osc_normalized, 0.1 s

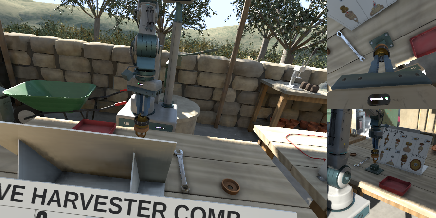R 470 80 187, 0 0 -100, -34 -94 0, 16. Base. Camera 1022 183 442, -92 -5 -39, -10 99 10

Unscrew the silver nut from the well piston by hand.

[0.000, 0.000, 0.000, 0.001, 0.002, 0.346, 1.00, 0.000, 0.000, 0.000]
